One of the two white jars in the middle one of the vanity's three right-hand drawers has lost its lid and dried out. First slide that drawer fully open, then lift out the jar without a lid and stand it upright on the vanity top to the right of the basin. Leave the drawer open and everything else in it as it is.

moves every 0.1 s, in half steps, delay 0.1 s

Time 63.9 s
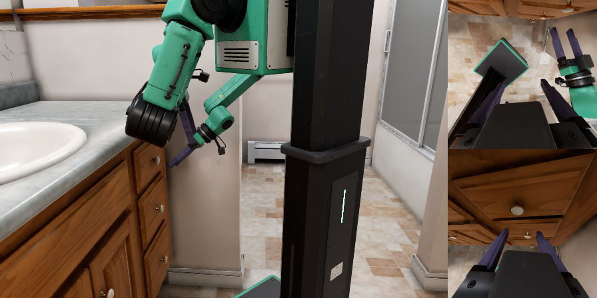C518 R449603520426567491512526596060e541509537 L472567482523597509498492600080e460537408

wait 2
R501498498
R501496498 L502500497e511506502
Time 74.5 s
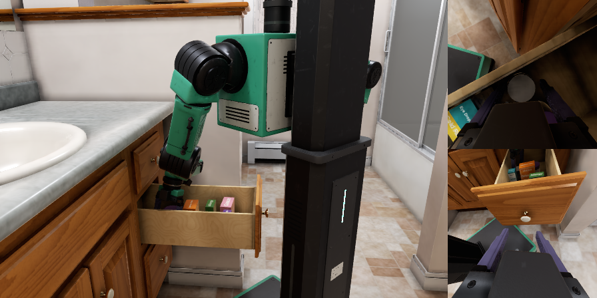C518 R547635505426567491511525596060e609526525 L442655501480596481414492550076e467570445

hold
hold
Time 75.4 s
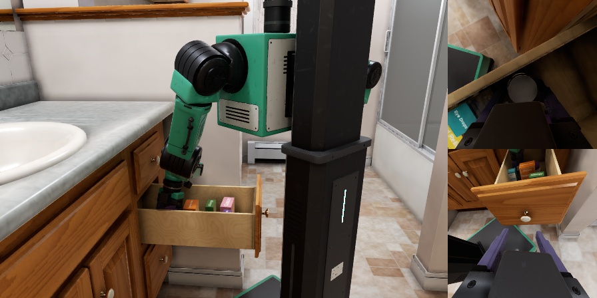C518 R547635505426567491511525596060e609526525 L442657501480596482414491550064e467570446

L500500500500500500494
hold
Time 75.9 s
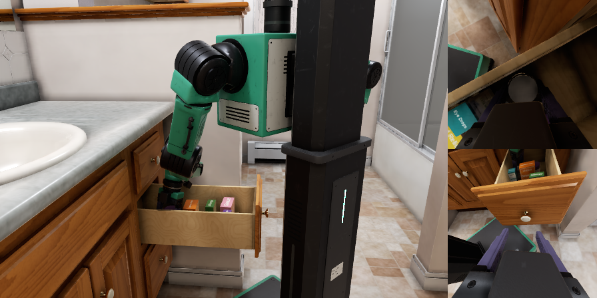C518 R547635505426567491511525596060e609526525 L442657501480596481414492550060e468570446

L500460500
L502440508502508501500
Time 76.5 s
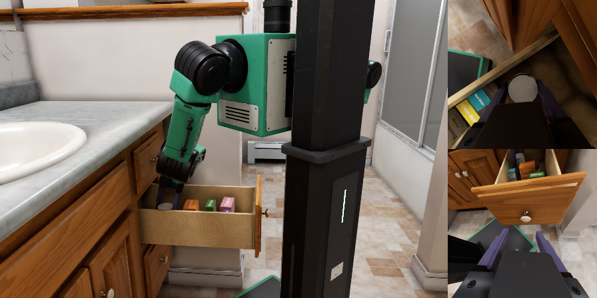C518 R547635505426567491511525596060e609526525 L443641506476596487420488559060e466571441

L528422551504530505500e496490523
L531426551505528503500e500490528
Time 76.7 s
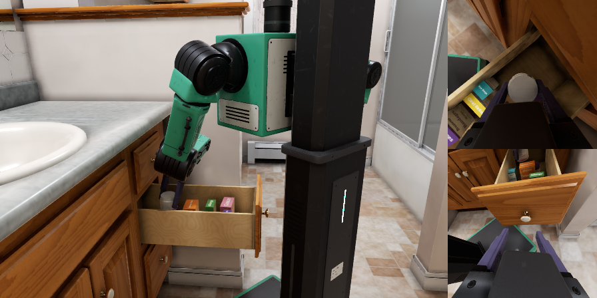C518 R547635505426567491511525596060e609526525 L445632511472596492427485567060e465570443

L531430546503526502500e501488531
L526442539502522501500
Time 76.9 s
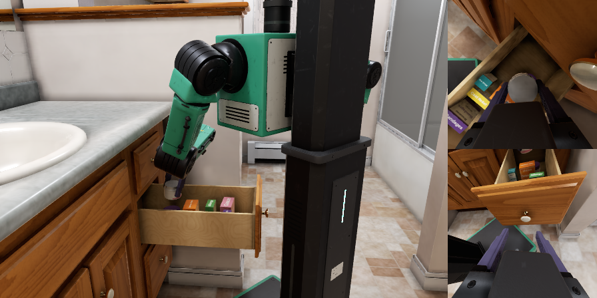C518 R547635505426567491511525596060e609526525 L448624517470595496435483574060e464569445

L519456530502516501500
L511476516502508501500
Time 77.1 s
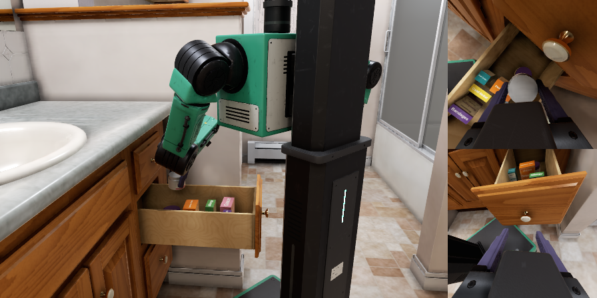C518 R547635505426567491511525596060e609526525 L451618521470595499442482579060e465568449

hold
hold
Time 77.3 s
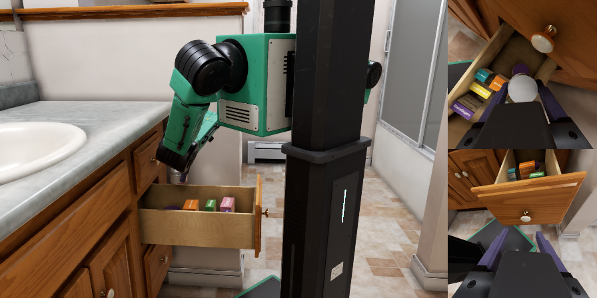C518 R547635505426567491511525596060e609526525 L452615524469595501445481581060e465567450

hold
hold
L511474513500508500500
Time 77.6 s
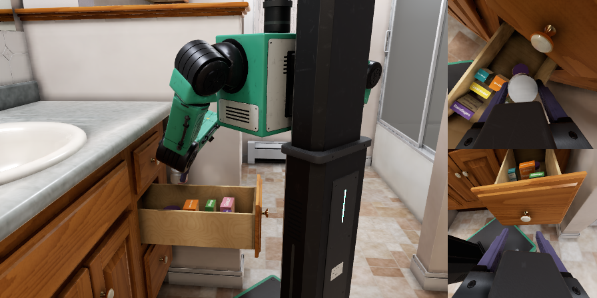C518 R547635505426567491511525596060e609526525 L452615524469595501445481581060e465567450

L524448530499518502500
L533426543499526502500
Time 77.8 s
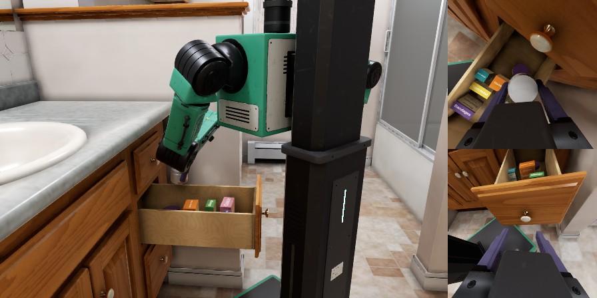C518 R547635505426567491511525596060e609526525 L454611526469595502448481584060e465566453

L536416545499528502500
L536408545496528502500e504460556
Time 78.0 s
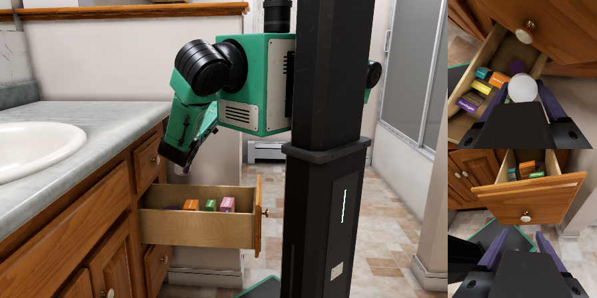C518 R547635505426567491511525596060e609526525 L457606529469595504455481587060e466564456

L533406543495528501500
L529412538495526501500e481442552
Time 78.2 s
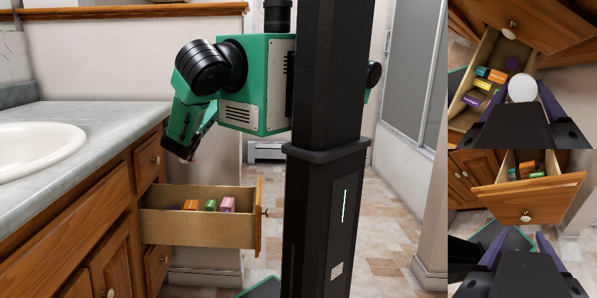C518 R547635505426567491511525596060e609526525 L461594536468595506467483593060e467558465

L523422528495524501500e453426544
L516424521495522501500e444414539
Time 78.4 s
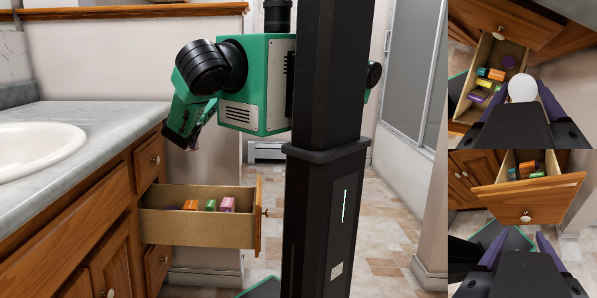C518 R547635505426566491511525596060e609526525 L464585540468595507476485596060e462550470

L510410518493524500500e453402537
L505398515490526501500e464392534
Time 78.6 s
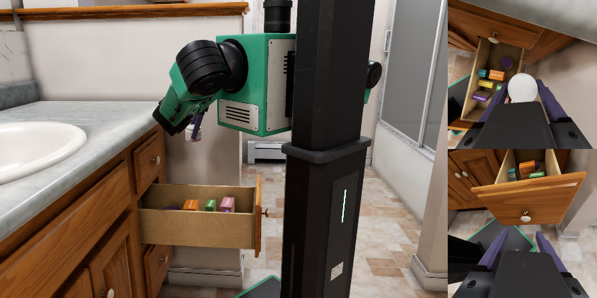C518 R547635505426567491511525596060e609526525 L466577542468594508484487598060e457540474

L496392507490528501500e466392522
L482392499492528502500e465396507
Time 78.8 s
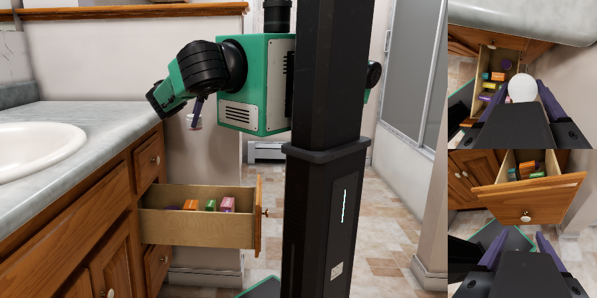C518 R547635505426567491511525596060e609526525 L466568544468595507492490599060e455534475

L464398490495528501500e458406489
Re500500500 L444408481497528501500e447414471
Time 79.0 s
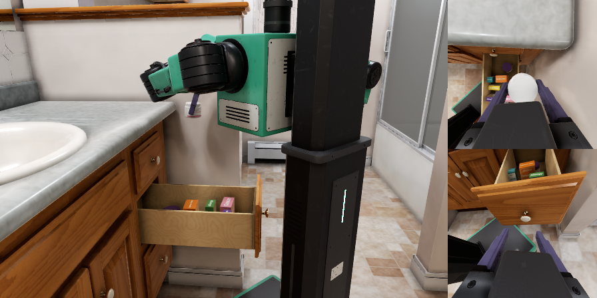C518 R547635505426566491511525596060e609526525 L464554544468594508506494600060e449518475

L428424472500528500500e436422451
L417442467503526499500e434432435
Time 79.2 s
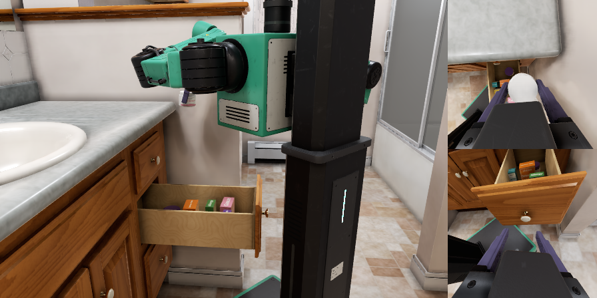C518 R547635505426566491511525596060e609526524 L458545542469594511516494598060e442510470

L406462466505522499500e436446423
L401480467506522497500e441474419
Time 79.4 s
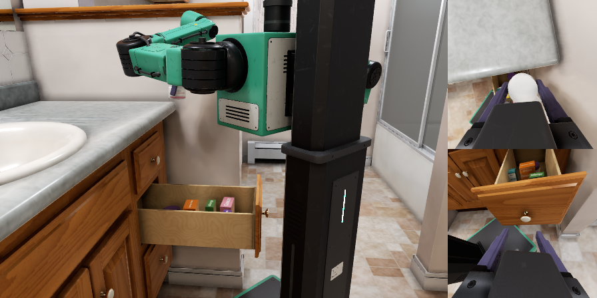C518 R547635505426566491511525596060e609526524 L448540538470594515526493596060e435504461

L399496471505522496500e452498428
L400508476503520495500
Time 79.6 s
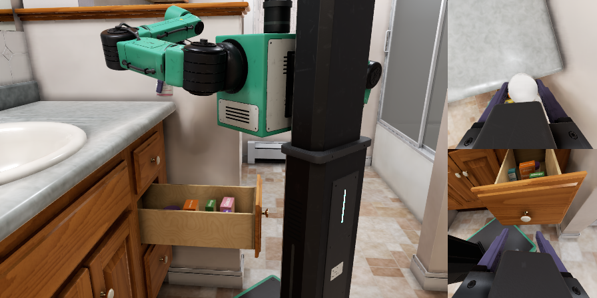C518 R547635505426567491511525596060e609526525 L440539535472594519531491594060e432503457

L408518483499516495500
L421524488495514497500
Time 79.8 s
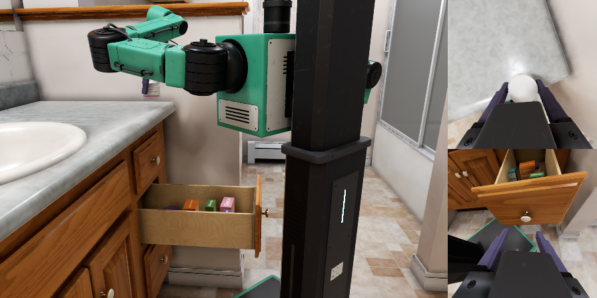C518 R547635505426567491511525596060e609526525 L427540532477595522540488591060e427505448

L443530494494512499500
L463532497494508499500
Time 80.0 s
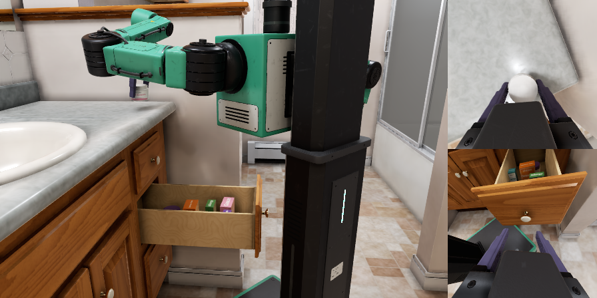C518 R547635505426567491511525596060e609526525 L421543532479595521543489590060e426506447

L483530497496504500500
L497524498
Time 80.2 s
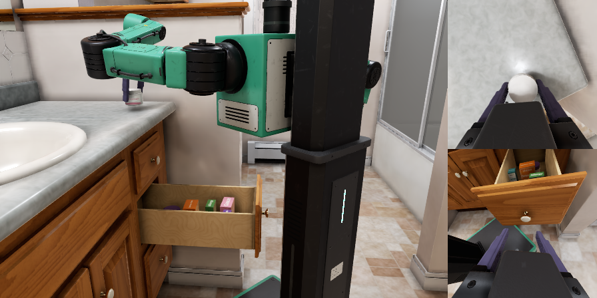C518 R547635505426567491511525596060e609526525 L416547531481596519546492588060e426508447

L502514497
L502508497500500500520
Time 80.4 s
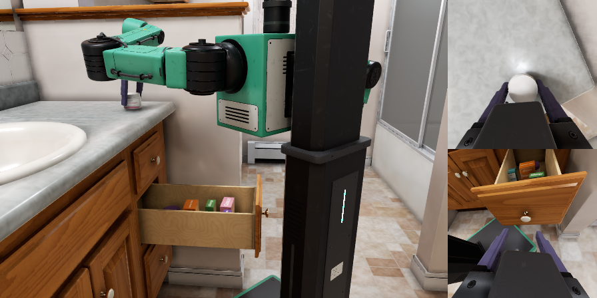C518 R547635505426567491511525596060e609526525 L416549531480596519547492588060e426509447

hold
hold
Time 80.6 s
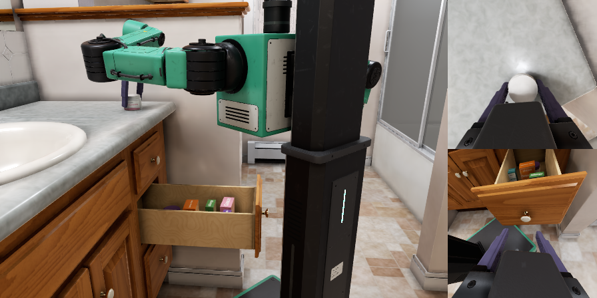C518 R547635505426567491511525596060e609526525 L416550531480596519547492588060e426509447

hold
L501492498
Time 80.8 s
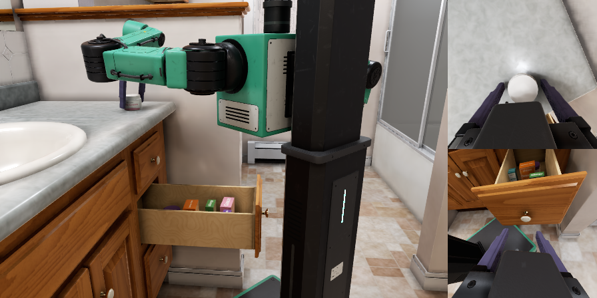C518 R547635505426567491511525596060e609526525 L416550531480596519547492588080e426510447

L502474497
L503452495
